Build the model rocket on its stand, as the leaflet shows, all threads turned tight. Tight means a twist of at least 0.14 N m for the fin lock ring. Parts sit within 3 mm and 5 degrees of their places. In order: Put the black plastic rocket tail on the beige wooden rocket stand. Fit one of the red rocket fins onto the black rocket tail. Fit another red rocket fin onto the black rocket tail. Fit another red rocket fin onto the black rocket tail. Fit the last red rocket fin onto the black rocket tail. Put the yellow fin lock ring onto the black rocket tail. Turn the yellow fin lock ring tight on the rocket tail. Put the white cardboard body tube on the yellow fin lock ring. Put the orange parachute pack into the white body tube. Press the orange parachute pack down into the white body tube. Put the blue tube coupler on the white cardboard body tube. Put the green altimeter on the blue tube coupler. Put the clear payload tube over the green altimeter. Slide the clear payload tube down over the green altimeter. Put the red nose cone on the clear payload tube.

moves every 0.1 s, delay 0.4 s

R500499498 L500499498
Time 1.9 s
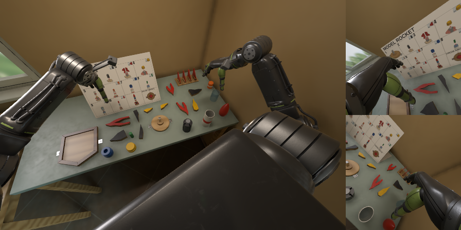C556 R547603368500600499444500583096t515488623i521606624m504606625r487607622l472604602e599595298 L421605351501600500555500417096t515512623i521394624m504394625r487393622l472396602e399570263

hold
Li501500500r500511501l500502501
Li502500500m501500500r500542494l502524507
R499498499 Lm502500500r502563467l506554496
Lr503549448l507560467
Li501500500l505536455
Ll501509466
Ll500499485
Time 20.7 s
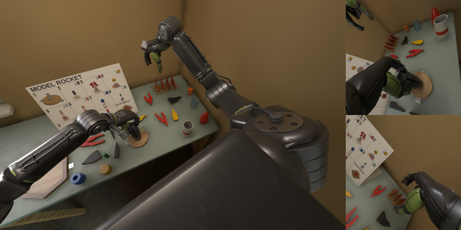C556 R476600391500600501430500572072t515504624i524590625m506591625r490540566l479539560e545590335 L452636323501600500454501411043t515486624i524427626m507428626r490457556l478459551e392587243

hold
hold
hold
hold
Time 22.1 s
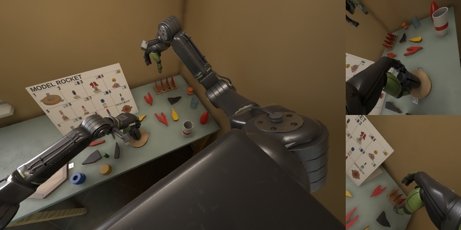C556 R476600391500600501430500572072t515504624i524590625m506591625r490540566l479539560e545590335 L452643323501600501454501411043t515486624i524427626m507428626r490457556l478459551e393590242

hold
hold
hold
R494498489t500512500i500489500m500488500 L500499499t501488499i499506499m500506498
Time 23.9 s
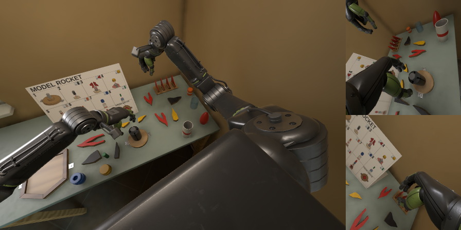C556 R470600381500600501430500572019t515529623i523564625m506564625r490540566l479539559e542593333 L447626319500600501456501410062t515492625i524415626m507415626r490460563l478461557e386582239

hold
L500500499499500500500
hold
hold
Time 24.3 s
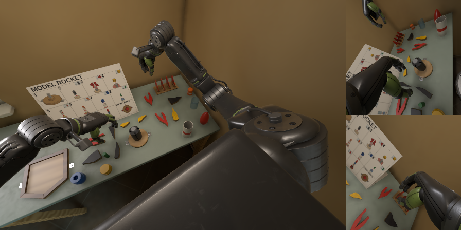C556 R470600381500600501430500572021t515529624i523566626m506565626r490541566l479539560e543593333 L432621308501600501459501409062t515492625i524415626m507415626r490460565l479461559e379576223

R500499498 L501499499
hold
hold
R501500499 L501500500
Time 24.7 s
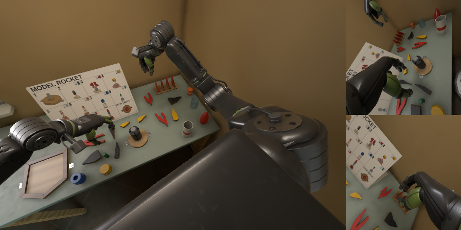C556 R470600381500600501430500572021t515529624i523566626m506565626r490541566l479539560e542593333 L430621307501600500459500409062t515492625i524415626m507415626r490460566l478461560e378576221

hold
hold
L501499498
hold
B502501505
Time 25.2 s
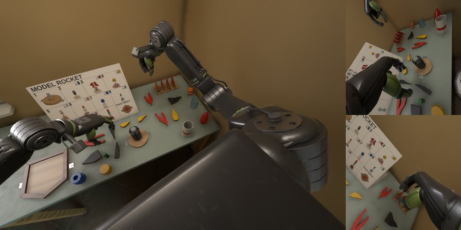C556 R470600381500600501430500572021t515529624i523566626m506565626r490541566l479539560e542593333 L430621307501600500459500409062t515492625i524415626m507415626r490460566l478461560e378576222

B506504519
B512509537
L497500500 B517512550
B518513552
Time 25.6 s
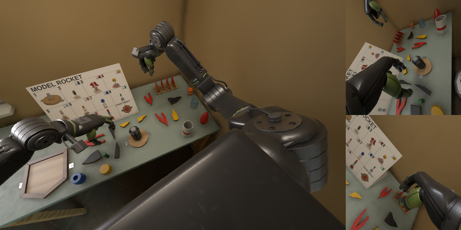C556 R470600381500600501430500572021t515529624i523566626m506565626r490541566l479539560e542593333 L431621307501600500459500409062t515492625i524415626m507415626r490460566l478461560e378576222

B515511544
B509506527
hold
hold
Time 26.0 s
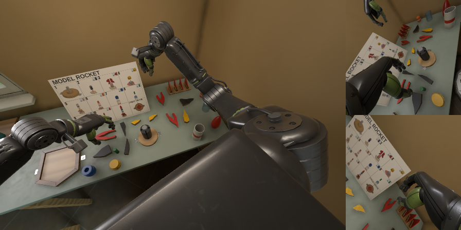C556 R469600381500600501430499572021t515529624i523566626m506565626r490541566l479539560e545593332 L430621307501600500459500409062t515492625i524415626m507415626r490460566l478461560e378576224

hold
hold
hold
hold
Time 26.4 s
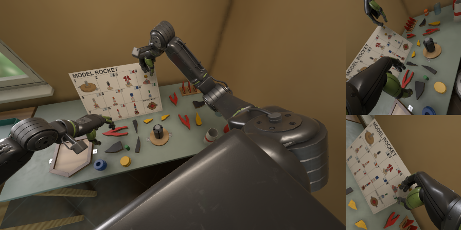C556 R471600380500600501430500572021t515529624i523566626m506565626r490541566l479539560e544593333 L432621306502600500459501409062t515492625i524415626m507415626r490460566l478461560e379576221

hold
hold
hold
hold
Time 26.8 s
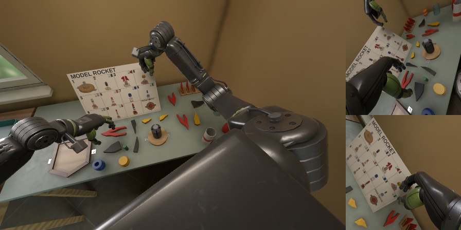C556 R470600381500600500430500572021t515529624i523566626m506565626r490541566l479539560e542593333 L430621307501600500459500409062t515492625i524415626m507415626r490460566l478461560e378576222

R513499506499508502500
R526501513498517503500
R538505518498525505500
R545507521499529506500
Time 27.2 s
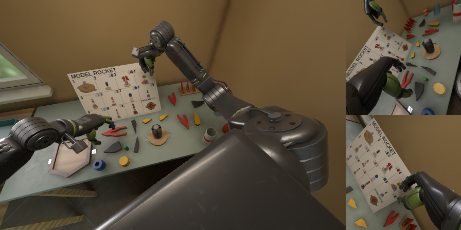C556 R470600381500600501430499572021t515529624i523566626m506565626r490541566l479539560e542593333 L431621307501600500459500409062t515492625i524415626m507415626r490460566l478461560e378576222

R548508522499530506500
R547510522499531506500
R546511522500531506500
R546512521501531506500
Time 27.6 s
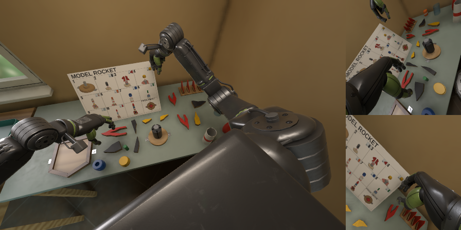C556 R482602387494600499453498589021t515529624i523566626m506565626r490541566l479539560e548595331 L431621307501600500459500409062t515492625i524415626m507415626r490460566l478461560e378576222

R545513521502531506500
R544515520503531506500
R544517520503531505500
R543518519504531505500
